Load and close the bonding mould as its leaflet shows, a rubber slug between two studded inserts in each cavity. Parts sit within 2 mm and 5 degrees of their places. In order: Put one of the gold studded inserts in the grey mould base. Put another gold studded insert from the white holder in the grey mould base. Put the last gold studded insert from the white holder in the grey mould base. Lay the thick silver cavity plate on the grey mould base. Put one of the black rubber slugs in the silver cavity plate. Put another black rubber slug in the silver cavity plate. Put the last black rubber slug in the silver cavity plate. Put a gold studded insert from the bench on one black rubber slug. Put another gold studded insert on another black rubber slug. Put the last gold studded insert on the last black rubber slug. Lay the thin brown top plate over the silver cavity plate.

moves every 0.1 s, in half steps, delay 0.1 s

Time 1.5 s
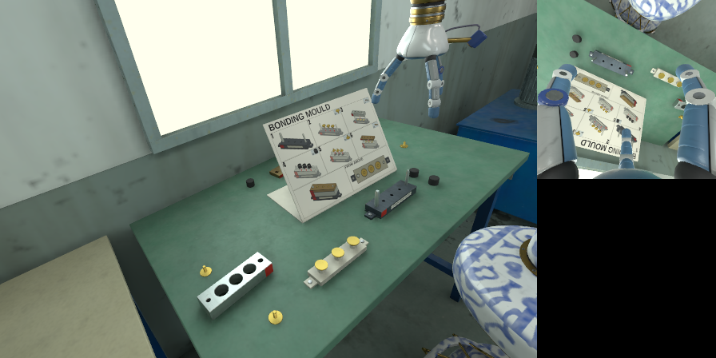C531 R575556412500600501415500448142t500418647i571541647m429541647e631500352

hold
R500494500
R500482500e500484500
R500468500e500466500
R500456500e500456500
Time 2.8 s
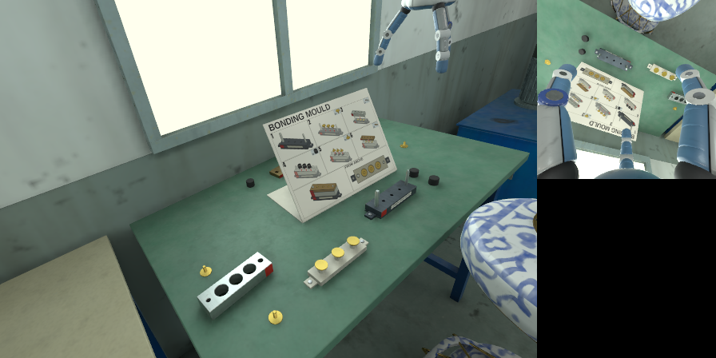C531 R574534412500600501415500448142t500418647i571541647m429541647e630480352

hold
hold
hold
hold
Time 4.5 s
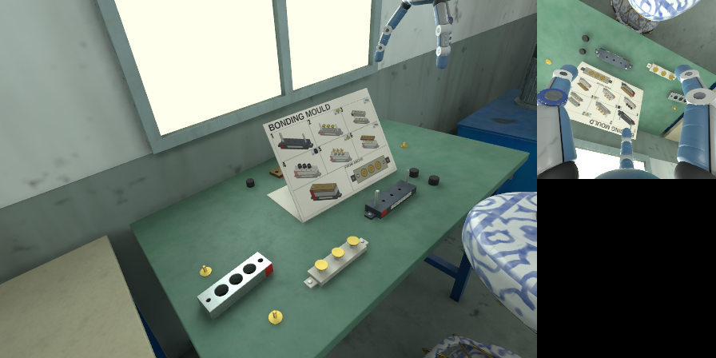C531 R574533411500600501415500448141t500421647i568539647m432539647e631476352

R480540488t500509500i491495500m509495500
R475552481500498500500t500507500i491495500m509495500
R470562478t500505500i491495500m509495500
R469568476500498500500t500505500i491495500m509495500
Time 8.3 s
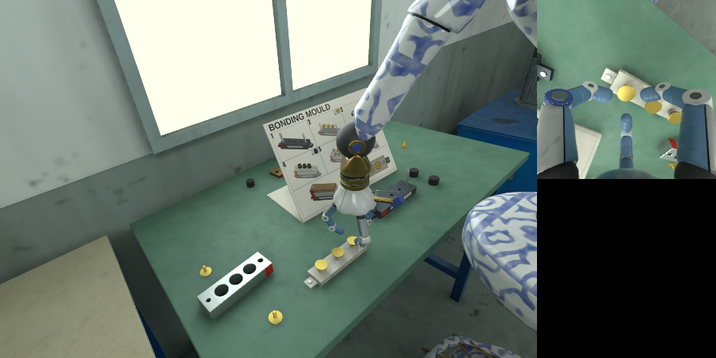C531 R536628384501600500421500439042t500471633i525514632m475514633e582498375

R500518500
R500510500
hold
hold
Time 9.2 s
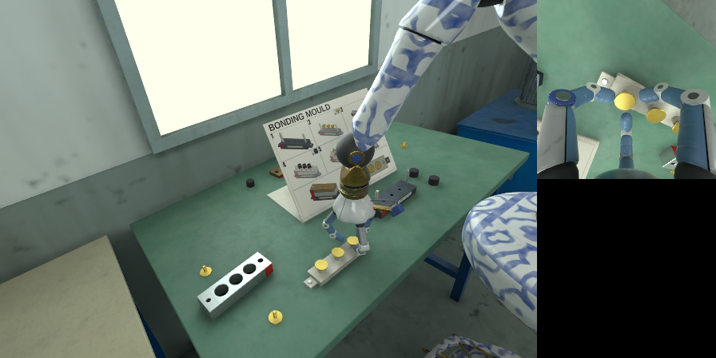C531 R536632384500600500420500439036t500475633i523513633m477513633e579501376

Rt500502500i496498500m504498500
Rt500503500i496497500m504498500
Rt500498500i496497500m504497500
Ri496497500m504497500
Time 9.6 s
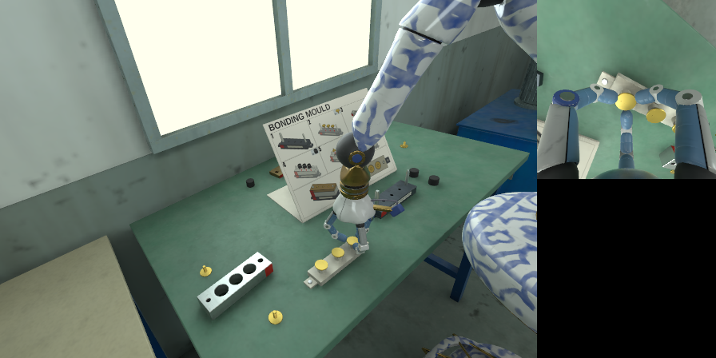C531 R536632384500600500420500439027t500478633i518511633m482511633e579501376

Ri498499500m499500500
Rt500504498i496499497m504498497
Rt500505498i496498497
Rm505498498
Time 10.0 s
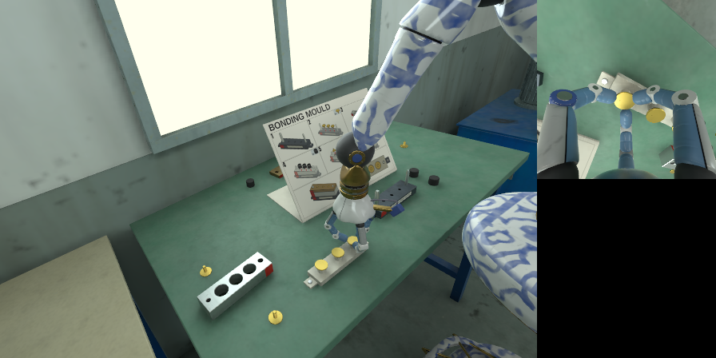C531 R536632384500600500420500439025t500477632i516509632m483509632e579501376

Rt500505498i496497497m505497497
Ri495497497m506496497
Ri494497496m507496496
Rt500506497i493496496
Rt500507497m508495495
R500500500i492495495m509495495
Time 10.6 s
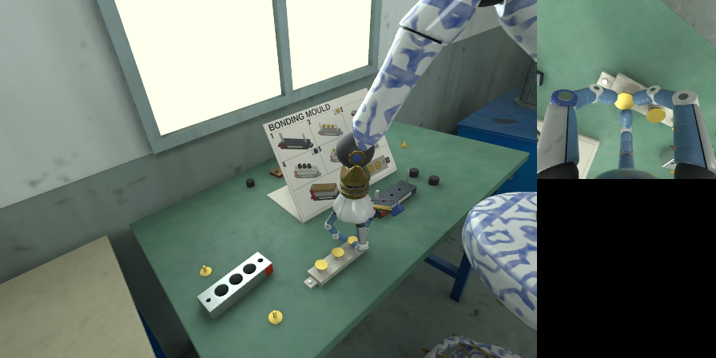C531 R536632384500600500420500439024t500478632i516509632m483510632e579501376

R500498500i492496495m508495495
R500494500i492495495m509494495
R500490500i493496495m508495495
R500484500i493496496
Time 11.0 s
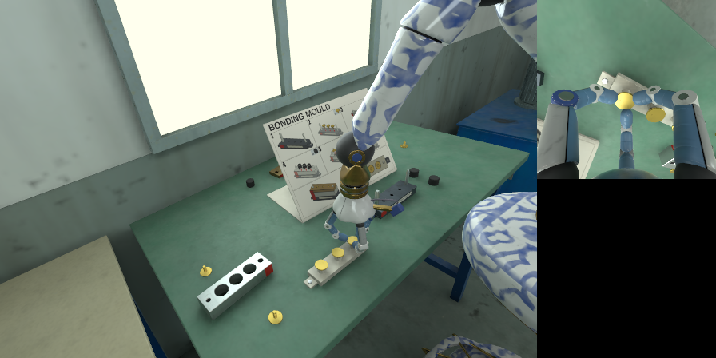C531 R536632384500600500420500439024t500478633i516509632m483510632e580500376

R500474500
R502460503
R507444509
R520438525
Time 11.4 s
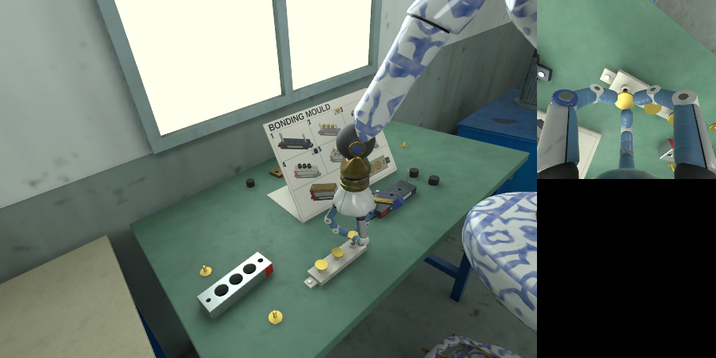C531 R536626384500600500421500439024t500478633i516509632m483510633e583497375

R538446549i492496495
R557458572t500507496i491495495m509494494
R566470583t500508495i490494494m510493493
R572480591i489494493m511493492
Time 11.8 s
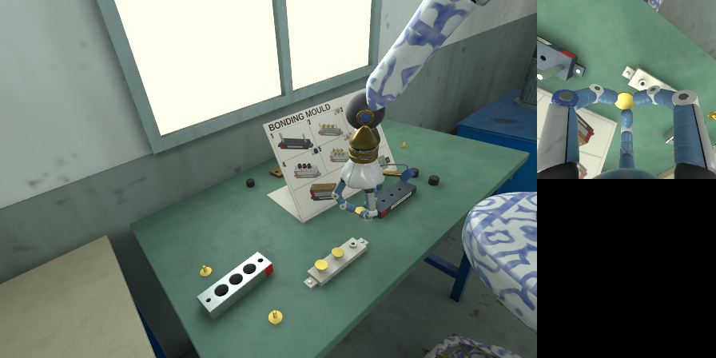C531 R544614394500600500420500439024t500478633i516509632m483510633e595490377

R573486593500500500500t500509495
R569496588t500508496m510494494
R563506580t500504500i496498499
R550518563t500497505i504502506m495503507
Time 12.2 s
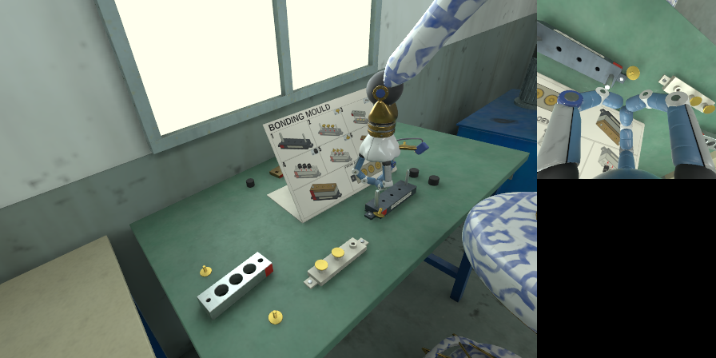C531 R559611414499600500421500439004t500487628i507504627m493504626e605488383

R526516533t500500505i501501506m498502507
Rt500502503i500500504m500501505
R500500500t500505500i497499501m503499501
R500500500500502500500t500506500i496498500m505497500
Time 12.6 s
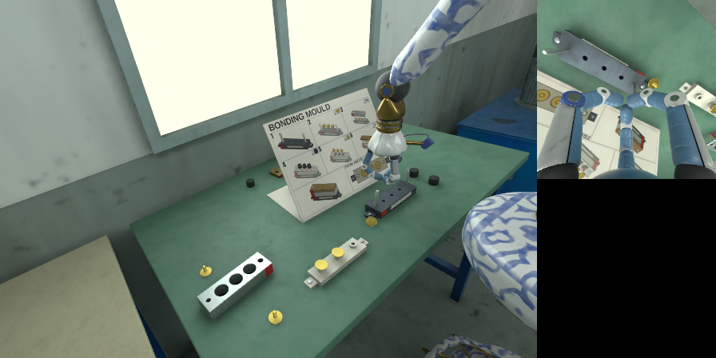C531 R566614422500600500421500439006t500487633i508504632m491505633e607490388

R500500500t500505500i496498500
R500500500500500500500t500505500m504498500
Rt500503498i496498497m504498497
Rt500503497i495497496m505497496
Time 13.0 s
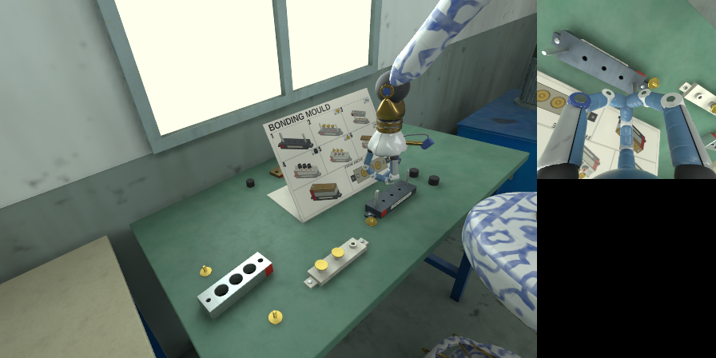C531 R566614422500600500420500440000t500492634i506504634m493504634e607490388

Rt500498502i499500501m501499501
Rt500482512i514508511m483510513
Rt500452517i537521518m463521518
Rt500439510i559534510m442533509
Rt500454502i544525503m454527500
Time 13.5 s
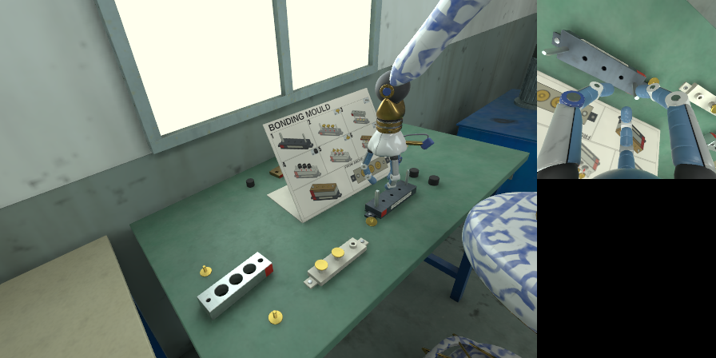C531 R566614422500600500420500440059t500459650i530517650m468518651e607490388

Rt500474496i527516495m471517494
Rt500486497i513508496
Rm495503498
hold
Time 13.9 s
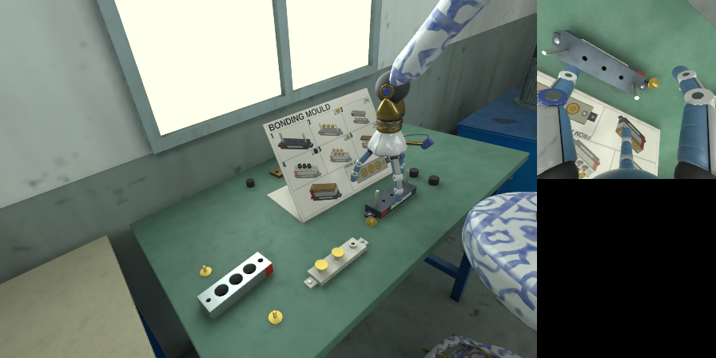C531 R566614422500600500420500440142t500420647i568540648m430540647e607490388

Rt500502500i500500499m501499500
R499500498500502500500t500510500i495497500m506496500
R498500497t500512500i490494500m511494500
R495498494501504502500t500510500i490494500m510495500
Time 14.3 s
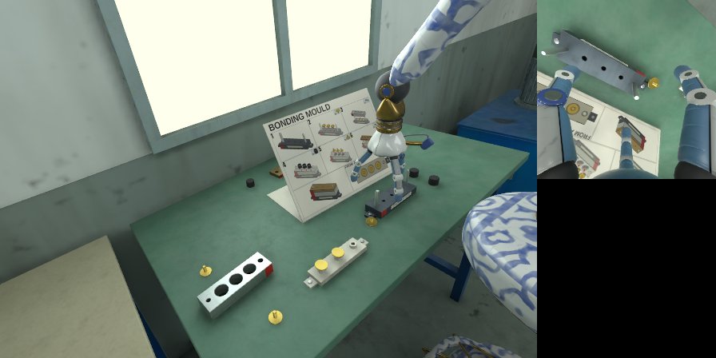C531 R566614422500600500420500440137t500425647i567539647m434538647e607490388

R493498491503506500500t500507499i491495499m510495499
R493500488503508500500t500505499i491495499m510494499
R492500486503508500500t500505500i491494500m510494500
R490500487503510500500t500506500i490494500m511493500
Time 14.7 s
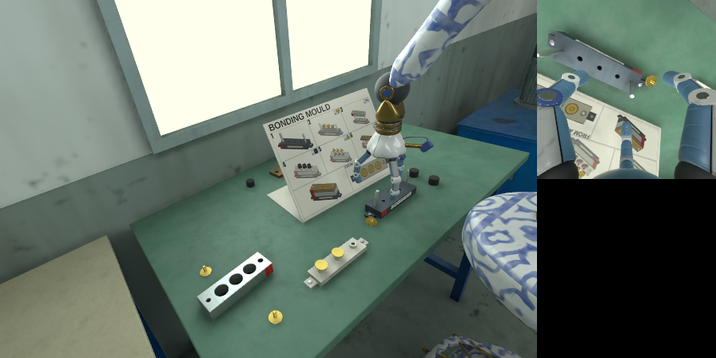C531 R564614420499600502417500444110t500435647i554531646m447530646e606489386

R489500486506512501500t500508500i489494500m511493500
R488500484506516501500t500508500i490494500m511494500
R488500481507518502500t500508500i490494500m511494500
R486500483507518502500t500508500i490494500m510494500
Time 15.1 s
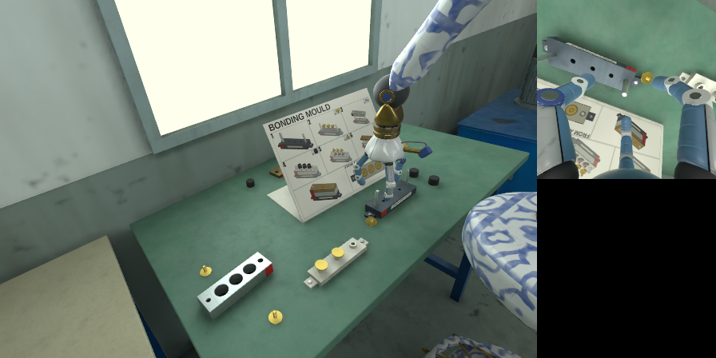C531 R562614417499600505412502453084t500444647i542524647m460523646e604488383

R486502483507518502500t500509500i490494500m510494500
R488504484507518502500t500509500i489494500m510494500
R488504481507518502500t500512500i489494500m510494500
R489504483505518503500t500512500i491495500m504498500
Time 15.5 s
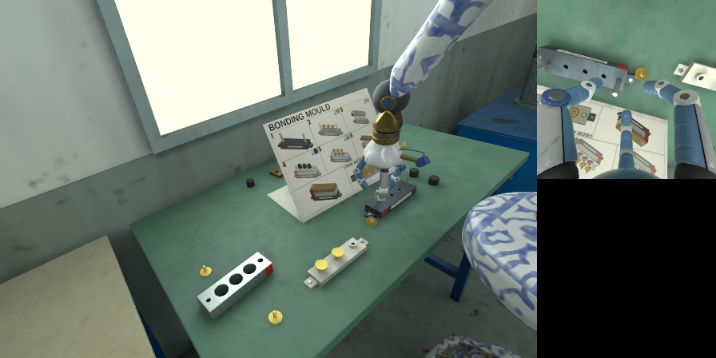C531 R559615413498599511406502466058t500455647i529517647m473516646e601488378

R488506484505516503500t500512500i495497500m504498500
R489508486505516503500t500512500i497498500
R492510486505514503500t500502499i496498499m505497499
R493512488505514503500t500501500i499500500m501500500
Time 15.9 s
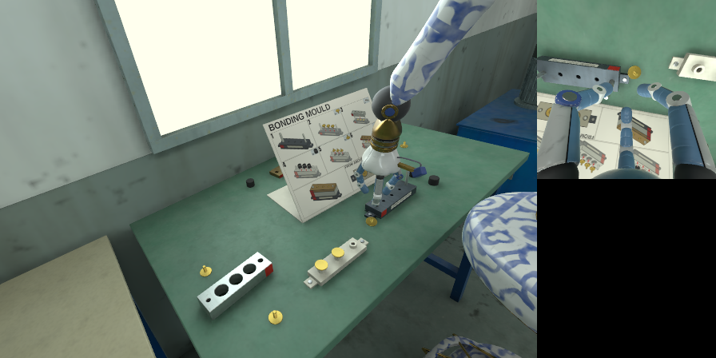C531 R556617410497599515403501478038t500471647i522513647m477513646e597488374

R491512489504512502500t500502500
R493514491504510502500t500507499i494496498m505497498
R495516494504508502500t500501500i501500500m499500500
R496516495t500501500
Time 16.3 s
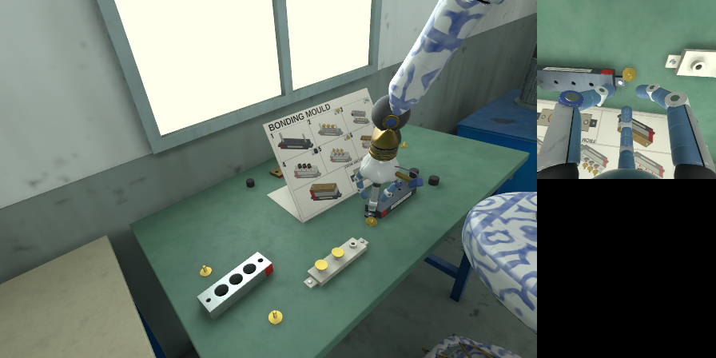C531 R555620408497598518401500486031t500474646i519511646m481511645e593489371

R498516497t500501500
R499514498
R499512498t500501500
R499510498
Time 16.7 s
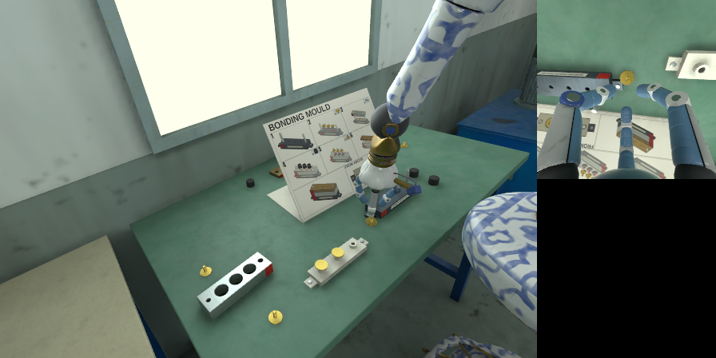C531 R554623407497598519401499487035t500475646i522512646m478512646e590491371

R500508500
R502506499
R500504500
R500504500
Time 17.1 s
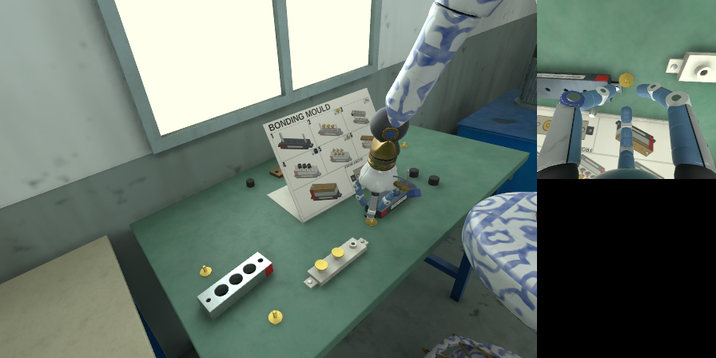C531 R554625407497598519401499487035t500475646i522512646m478513646e588492371

hold
R500502500
hold
hold
R504514499500502500500i499500500
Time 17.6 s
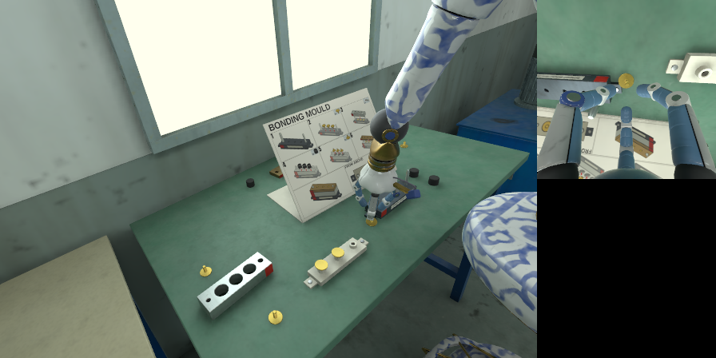C531 R554625407497598519401499487035t500475646i522512646m478513646e588492371

R506530498t500504500i496498500m503498500
R504534499
R502528499t500504500i496498500m504498500
R500518500t500504500i496498500m504498500
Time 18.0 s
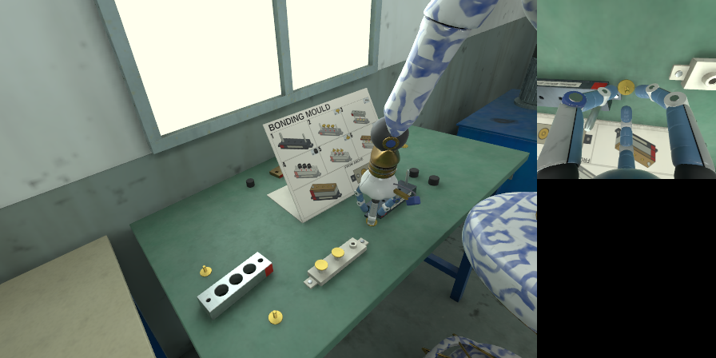C531 R555630407497598519401500488029t500478646i519511646m480511646e584495372

R500510500t500504500i496498500
Rt500504500i496497500m504498500
Rt500504500i496497500m504498500
Rt500504500i496497500m504498500
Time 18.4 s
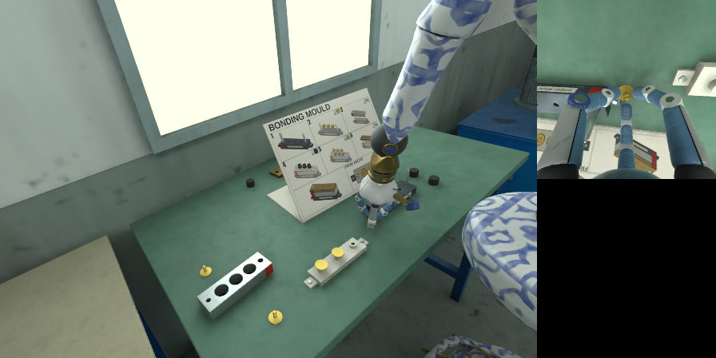C531 R555633407497598519401499488020t500482646i515509647m484509646e582497373

R500500500t500504500i496498500m504498500
Rt500504500i496498500m504498500
Rt500504500m504498500
Rt500501500i498499499m501499499
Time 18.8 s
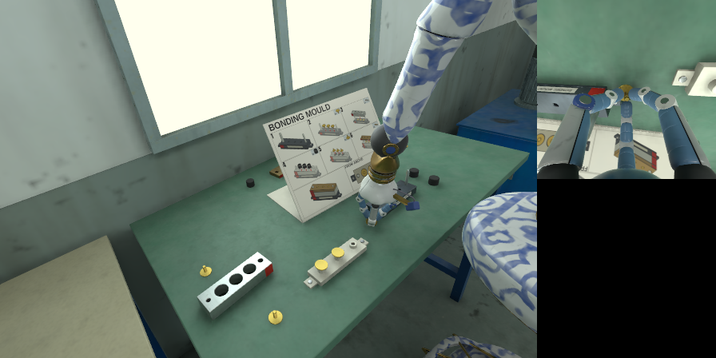C531 R555633407497598519401499488010t500487646i510506647m488507646e582497373

Rt500504498i493496496m505497497
Rt500505498i492496496m506496497
Rt500504498i494497497m505497498
R500496500t500505498i493496497m507496497
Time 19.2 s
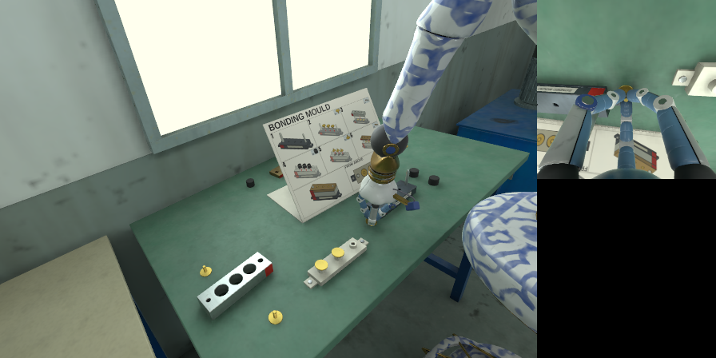C531 R555633407497598519401499488004t500490646i508505646m491505645e582497373

R502482499t500505497i493495496m508496496
R503466498
R508462491497504505500m507496496
R513468484490506513500
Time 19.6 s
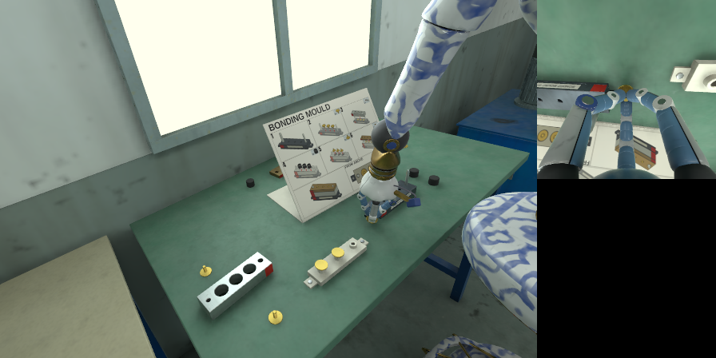C531 R555629406497598519401499488003t500490646i508504646m491505646e585495372

R516480485480512520500t500506497i492496495
R516492488475516527500m508496495
R514498492472516529500t500507496i490495494m509495494
R513498490468516530500t500508496i490494494m510495494
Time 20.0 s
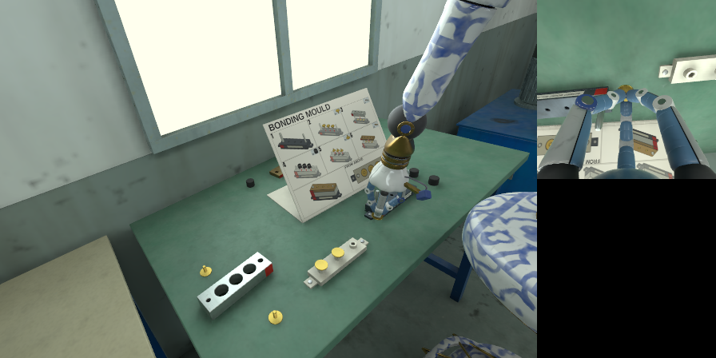C531 R558625403485598508401485497003t500490646i507504646m491505646e598490380

R513498490468518530500
R511500491467518529500
R510500490465516530500
R509500493465516530500
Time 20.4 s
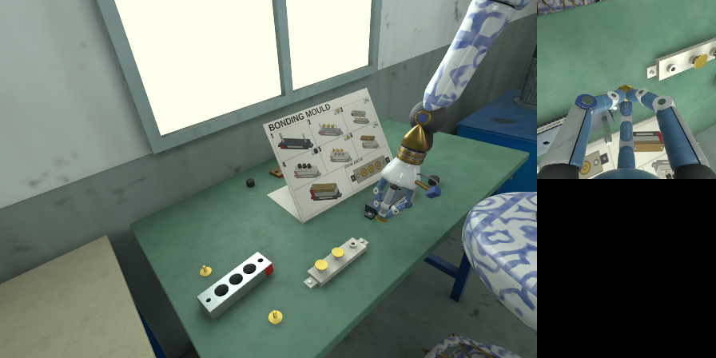C531 R560625400465593490407467515003t500490645i507504646m492505645e620495401

R509502493464516528500
R508504491463514527500
R511504491463512527500
R511504491461512525500
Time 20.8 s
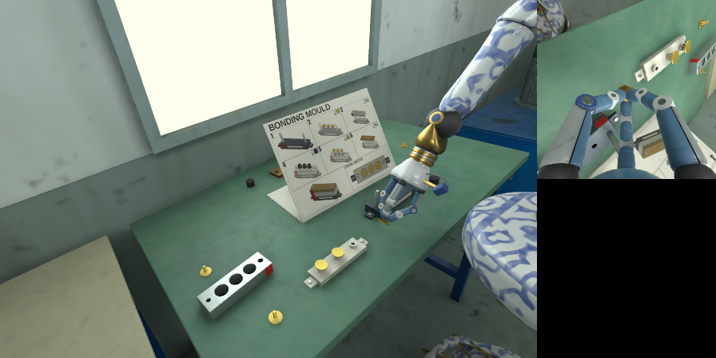C531 R562625398446580473418456535003t500490645i507504646m492505645e647512418

R510506490462512523500
R510510490465510520500
R508514491472508517500
R508518491479506512500
